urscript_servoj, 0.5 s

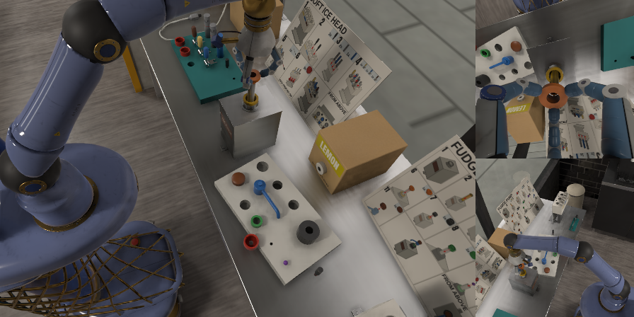R joints -5 36 10 61 -7 85 -36, 598 99 273, -2 -2 -100, 64 76 -3, 38, tips 0 -30 132, 23 11 132, -22 11 132. Torso joints 585. Camera 343 -461 847, 19 50 -84, 94 -34 1
servoj([-0.0903, 0.6289, 0.1789, 1.0671, -0.1179, 1.4761, -0.6213])
rq_move(188)
set_thumb([0.000, -0.030, 0.132])
set_index([0.023, 0.011, 0.132])
set_middle([-0.022, 0.011, 0.132])
set_torso([0.585])

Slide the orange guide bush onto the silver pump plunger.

servoj([-0.0903, 0.6306, 0.1788, 1.0790, -0.1178, 1.4629, -0.6205])
rq_move(215)
set_thumb([0.000, -0.023, 0.130])
set_index([0.016, 0.005, 0.127])
set_middle([-0.014, 0.006, 0.127])
